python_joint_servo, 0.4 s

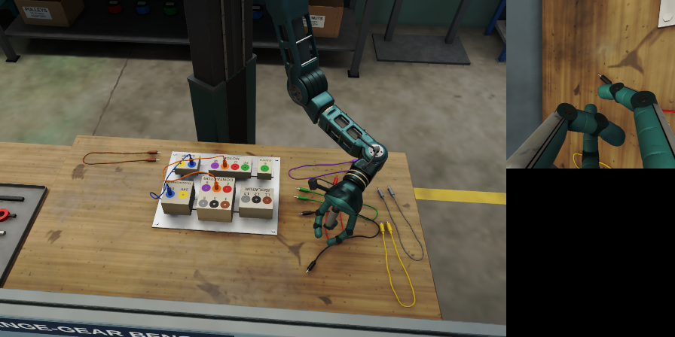R joints 14 18 63 -82 -76 -84, 457 -300 951, -2 -65 -76, 2 76 -65, 29, tips 0 30 107, 17 10 152, -17 10 153. Torso joints 833. Base. Camera 621 -827 1866, -38 51 -77, 80 60 0
arm.servo_j([0.250, 0.319, 1.108, -1.430, -1.326, -1.464])
arm.gripper.move(0.029)
arm.move_thumb(0.000, 0.030, 0.107)
arm.move_index(0.017, 0.010, 0.152)
arm.move_middle(-0.017, 0.010, 0.153)
torso.move(0.833)
base.move(0.000, 0.000, 0.000)

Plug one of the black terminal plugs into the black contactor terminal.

arm.servo_j([0.248, 0.323, 1.089, -1.433, -1.326, -1.450])
arm.move_thumb(0.000, 0.030, 0.106)
arm.move_middle(-0.016, 0.009, 0.152)
torso.move(0.796)
